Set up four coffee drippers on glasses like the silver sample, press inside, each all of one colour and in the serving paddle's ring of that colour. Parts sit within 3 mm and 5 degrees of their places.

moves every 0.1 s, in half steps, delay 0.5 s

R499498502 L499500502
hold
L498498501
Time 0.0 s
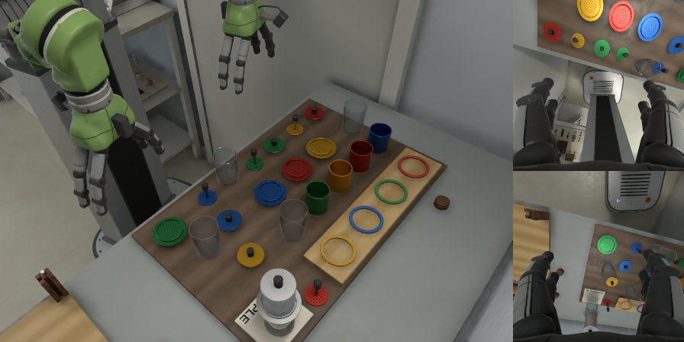C547 R439620362500600500546500589126t518426647i518574647m482574647r482426647e392582418 L490620438500600500454500411126t518574647i518426647m482426647r482574647e444573498

R498500501
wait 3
B503497496
B510489485
B521478470
B531468455
B537461446
B539457441
B538458443
B534463450
B526472462
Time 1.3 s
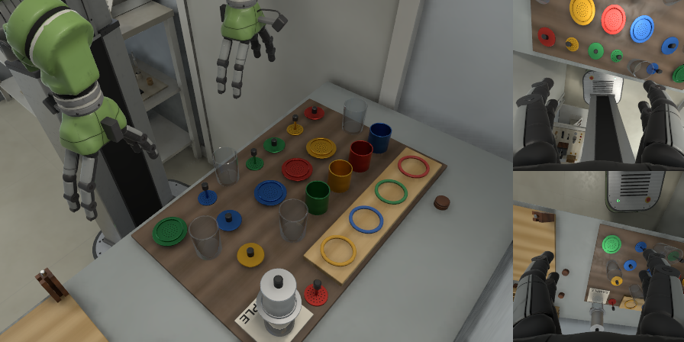C547 R436619357500600499550501587126t518426647i518574647m482574647r482426647e391582413 L490620431500600499450499413126t518574647i518426647m482426647r482574647e447573490

B515484477
hold
hold
hold
hold
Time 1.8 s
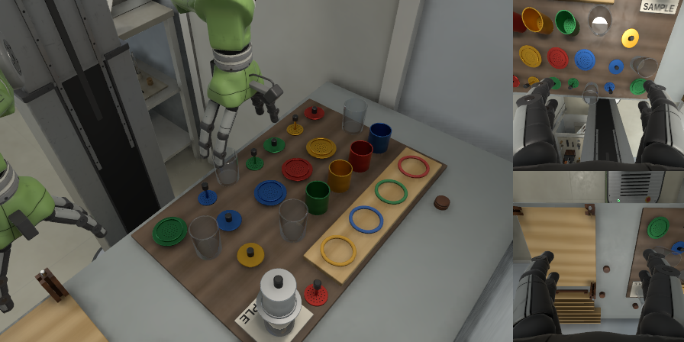C547 R421621323500600501565499576126t518426647i518574647m482574647r482426647e386582387 L488621385499600501435500424126t518574647i518426647m482426647r482574647e456573452

hold
hold
hold
hold
hold
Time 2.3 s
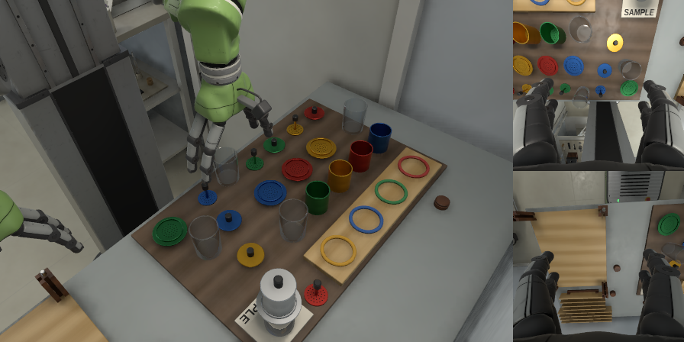C547 R414620317500600500569500572126t518426647i518574647m482574647r482426647e384582383 L484620376500600500431500428126t518574647i518426647m482426647r482574647e456573445

R500496508 L500498508
Lt500498500i500502500m500502500r500498500
L498502499500496500500t500493500i500507500m500507500r500493500
L496504495500490500500t500488500i500512500m500512500r500488500
L493508492500480500500t500489500i500511500m500511500r500489500
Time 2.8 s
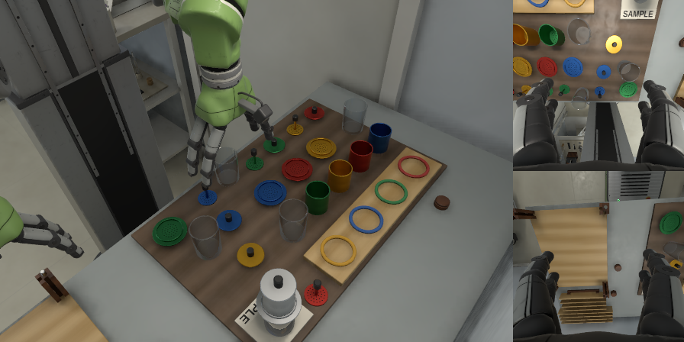C547 R414621315500600501569500572126t518426647i518574647m482574647r482426647e385582382 L484620373500600501431500428126t518574647i518426647m482426647r482574647e457573444

R498500501 L490512493500470500500t500491500i500511500m500511500r500489500
L488514493500460500500t500494500i500511500m500511500r500489500
L490516493500454500500t500495500i500511500m500511500r500489500
L489516491500448500500t500495500i500511500m500511500r500489500
L487514489499444498500t500494500i500511500m500511500r500489500
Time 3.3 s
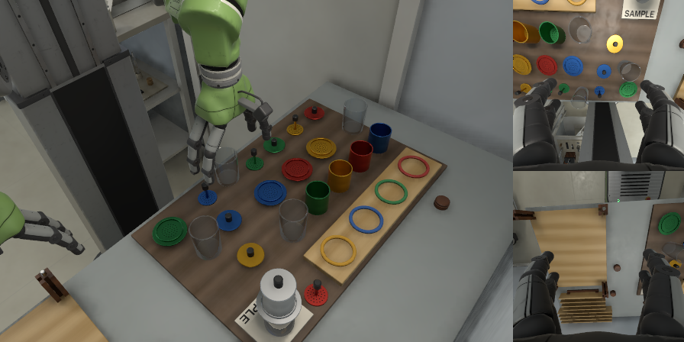C547 R414620316500600500569500572126t518426647i518574647m482574647r482426647e385582383 L484621374500600500433500426119t518567647i518433647m482433647r482567647e457573444

L487514489499440498500t500493500i500511500m500511500r500489500
L488516489498436501500t500492500i500511500m500511500r500489500
L488516489498432501500t500491500i500505500m500505500r500495500
L489516491500430500500t500491500i500505500m500505500r500495500
L487516491500430500500t500491500i500503500m500503500r500497500
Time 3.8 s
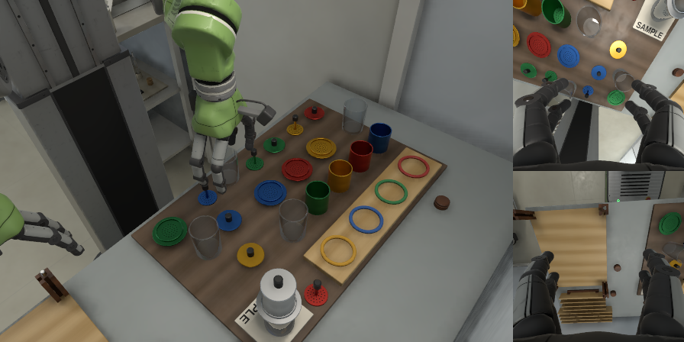C547 R414620316500600500569500572126t518426647i518574647m482574647r482426647e385582382 L481625371500600501465501406090t518556647i518449647m482449647r482551647e457577442

L487514491500428500500t500500499i500501500m500501500r500499500
L487514491500426500500t500497499i500508499m500508499r500492499
L488514489498426501500t500499500i500501500m500501500r500499500
L488516489498426501500t500495500i500501500m500501500r500499500
L489516491500426500500i500503500m500503500r500497500
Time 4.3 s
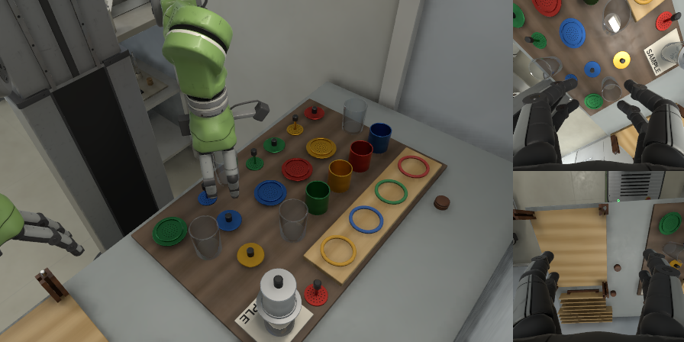C547 R414620316500600500569500572126t518426647i518574647m482574647r482426647e385582383 L478629368500600500523500403067t518544647i518461647m482461647r482539647e457582440

L487516491500428500500t500497500i500499500m500499500r500501500
L487514491500430500500
L489514491500432500500
L488514489500434500500
L487516489498438501500
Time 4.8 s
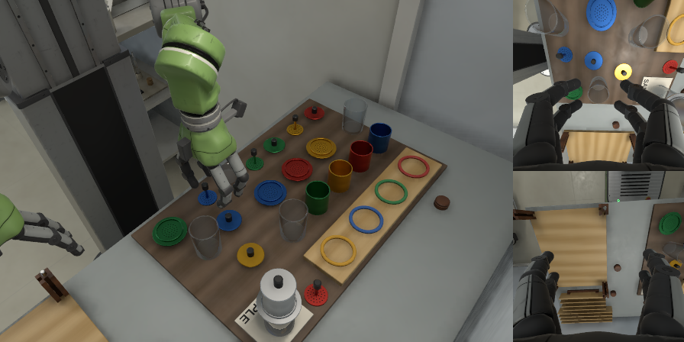C547 R414620316500600500569500572126t518426647i518574647m482574647r482426647e385582383 L476633365500600500574500433057t518539646i518466647m482466647r482534647e457587438

L489516491498442501500
L489516491500446500500
L487516491500450500500
L488516493500458500500
L490516493500466500500
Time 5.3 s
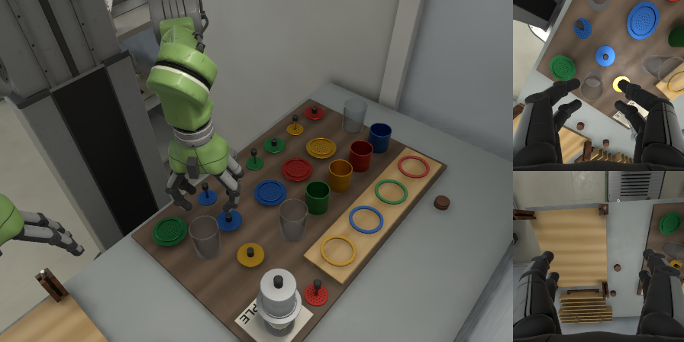C547 R414620316500600500569500572126t518426647i518574647m482574647r482426647e385582383 L472638361500600501600500497054t518536646i518465647m482465647r482535647e457590435

L494516495500476500500
L495514497498486499500
L496512501
hold
hold
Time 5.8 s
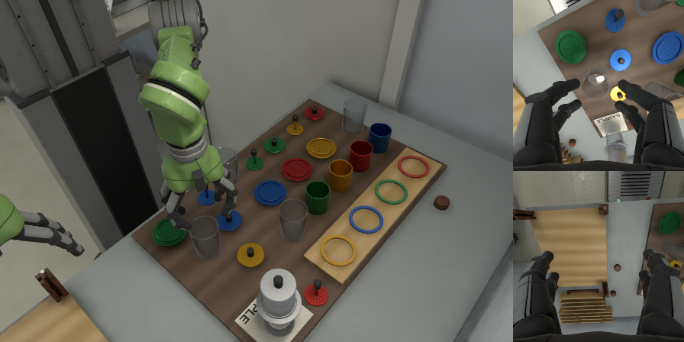C547 R414620316500600500569500572126t518426647i518574647m482574647r482426647e385582383 L469642358500600501590500543055t518535646i518465647m482465647r482535647e457592433

hold
hold
hold
hold
L499498504
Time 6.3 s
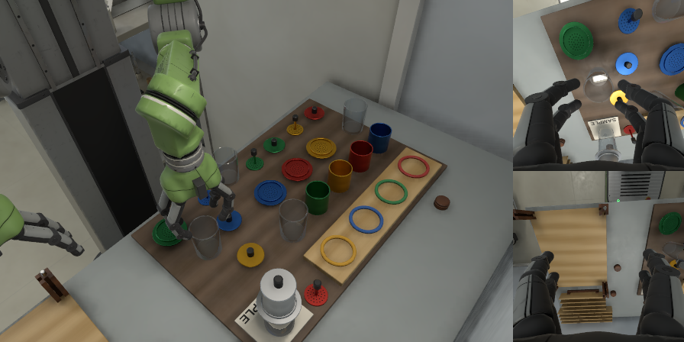C547 R414620316500600500569500572126t518426647i518574647m482574647r482426647e384582383 L468646357500600500584500554055t518535646i518465647m482465647r482535647e457593433

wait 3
L502526499
L501552498t500497500i500503500m500503500r500497500
L501546498t500492500i500508500m500508500r500492500
L500524500t500498500i500502500m500502500r500498500
Lt500495500i500508499m500508499r500492499
Lt500498500i500502500m500502500r500498500
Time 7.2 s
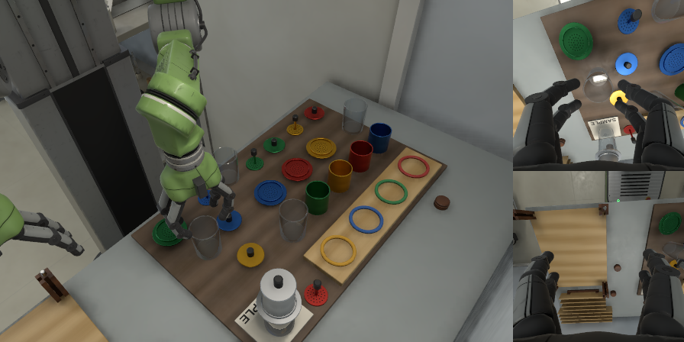C547 R414620316500600500569500572126t518426647i518574647m482574647r482426647e385582383 L468646357500600500584500554055t518535646i518465647m482465647r482535647e457593433

Lt500495500i500505500m500505500r500495500
Lt500495500i500499500m500499500r500501500
L501496502t500496499i500507498m500507498r500493498
L501480502t500491497i500515496m500515496r500485496
L501458502501498502500i500517495m500517495
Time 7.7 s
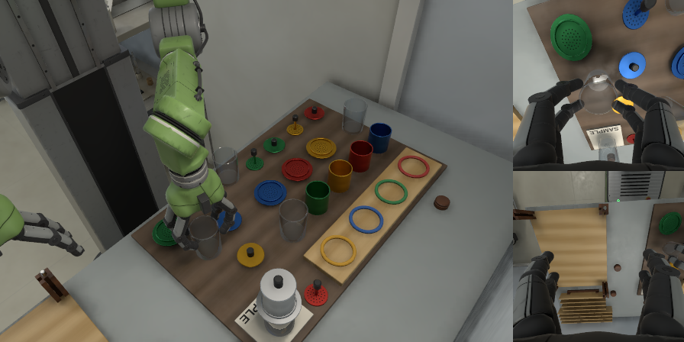C547 R414620316500600500569500572126t518426647i518574647m482574647r482426647e385582383 L469654357500600500584500554044t518530647i518471646m482471646r482529646e457595433

L502430501t500491497i500516496r500485496
L513412501500498500500t500489497i500517495m500517495r500483495
L546418499500492500500t500488497i500519495m500518495r500481495
L580436498500484500500t500487496i500520494m500519494r500480494
L605462495502478499500
L612480493502472499500
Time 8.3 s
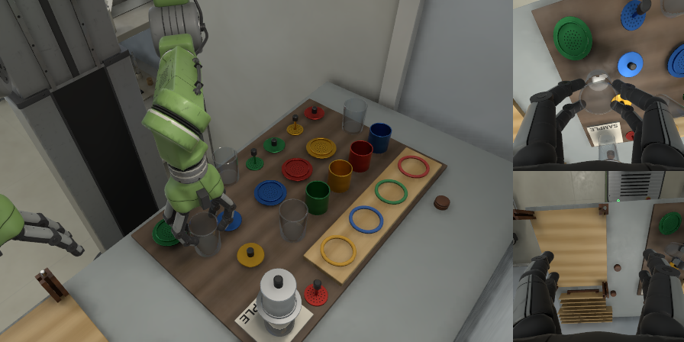C547 R414621316500600500569500572126t518426647i518574647m482574647r482426647e385582383 L469650357500600500584500554039t519527646i518473646m482473646r482527646e457594433

L615490494502468499500
L615492494499466498500
L613492496499468498500
L613496496499468498500
L611506495499472498500
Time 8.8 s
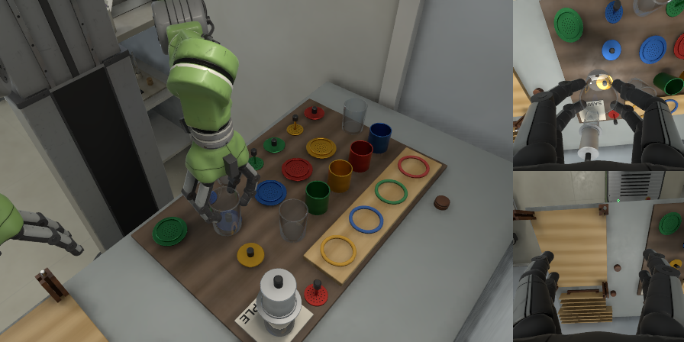C547 R414620316500600500569500572126t518426647i518574647m482574647r482426647e385582383 L483633356499600500578501562038t519527646i518473646m482473646r482527646e462589427

L605522495499476498500
L576548497499484498500
L543566498
L516560499
L501540502
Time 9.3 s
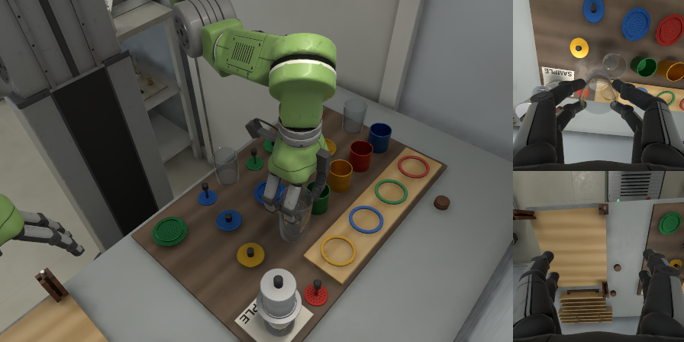C547 R414620316500600500569500572126t518426647i518574647m482574647r482426647e384582383 L514631353499600501557500582038t519527646i518473646m482473646r482527646e475584418

L494520502
hold
L498500501
hold
hold
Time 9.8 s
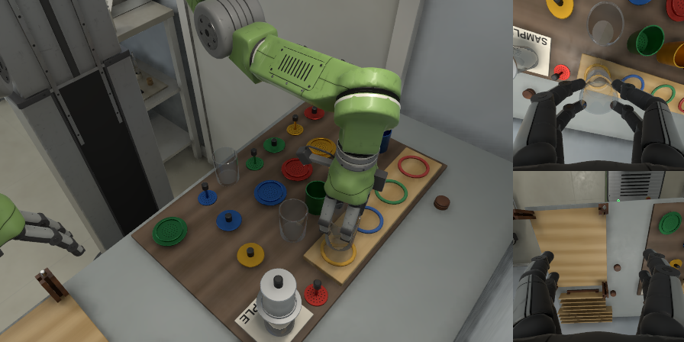C547 R414620316500600500569500572126t518426647i518574647m482574647r482426647e384582383 L532644352499600501546500589038t519527646i518473646m482473646r482527646e485582413

hold
L501506502
L500514500499498498500
L500518500
L500516500t500490497i500515496m500514496r500485496
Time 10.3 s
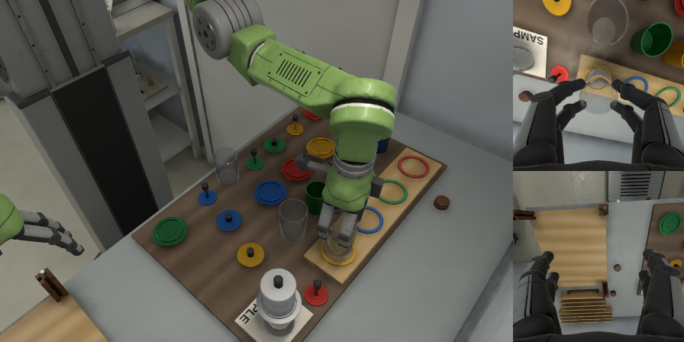C547 R414620316500600500569500572126t518426647i518574647m482574647r482426647e384582383 L531646352500600500546500589038t519527646i518473646m482473646r482527646e484583413

L501510502t500497499i500505499m500505499r500495499
L501504502t500501500i500499500m500499500r500501500
Lt500501500i500499500m500499500r500501500
Lt500502500i500498500m500498500r500502500
Lt500502500i500498500m500498500r500502500
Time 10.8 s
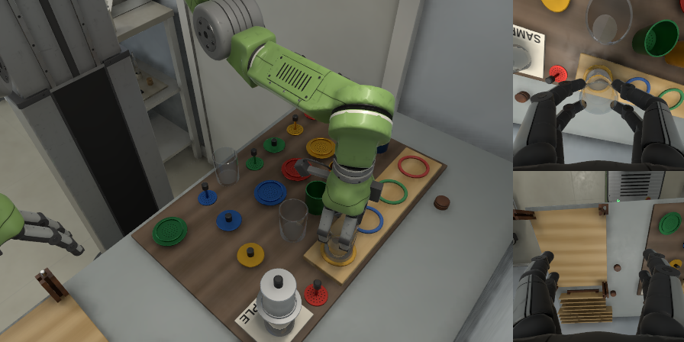C547 R414620316500600500569500572126t518426647i518574647m482574647r482426647e384582383 L531649352500600500546500589038t519527646i518473646m482473646r482527646e484583413

Lt500506500i500494500m500494500r500506500
Li500494500m500494500
hold
hold
hold
Lt499501500
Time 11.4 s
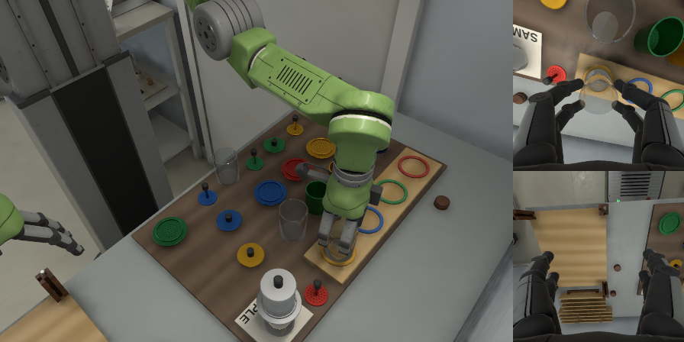C547 R414620316500600500569500572126t518426647i518574647m482574647r482426647e384582383 L532651352500600500546500589043t519530646i518470646m482471646r482530646e484583413

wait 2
L498484501
L495466504
L481452514
L462452526501502502500
L441472540
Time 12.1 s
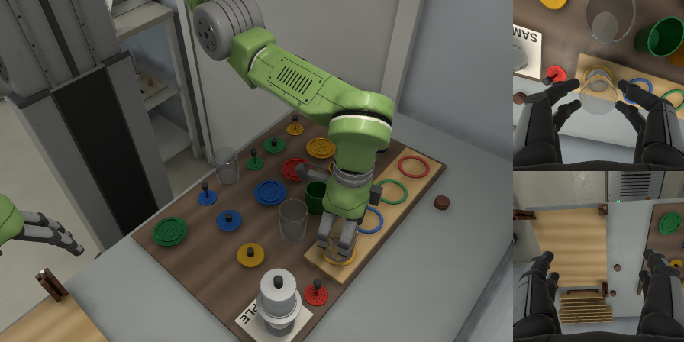C547 R414620316500600500569500572126t518426647i518574647m482574647r482426647e384582383 L532651352500600500546500589055t518535646i518465646m482465646r482535646e484583413

L428498548
L428518548
L439524541
L458522529
L474520518
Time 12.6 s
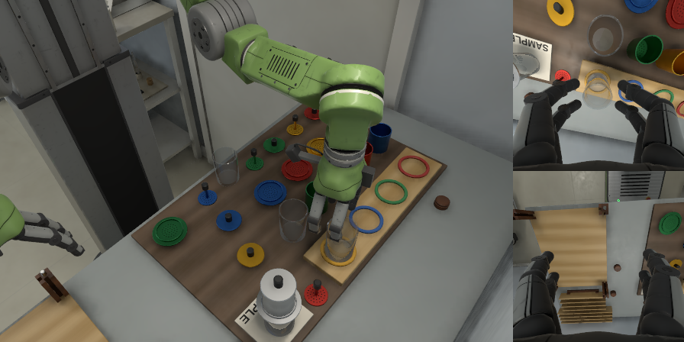C547 R414620316500600500569500572126t518426647i518574647m482574647r482426647e384582383 L526642355500600500546500589055t518535646i518465646m482465646r482535646e481585416

hold
hold
hold
hold
L497522503
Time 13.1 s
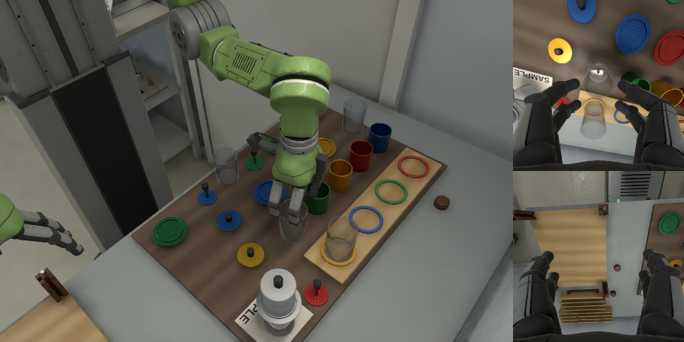C547 R414620316500600500569500572126t518426647i518574647m482574647r482426647e384582383 L511646365500600500546500589055t518535646i518465646m482465646r482535646e470592428

L497542503t500498500i500502500m500502500r500498500
L499538502t500492500i500508500m500508500r500492500
L500520500t500495500i500504500m500504500r500496500
Lt500496499i500507499m500507499r500493499
Lt500499500i500501500m500501500r500499500
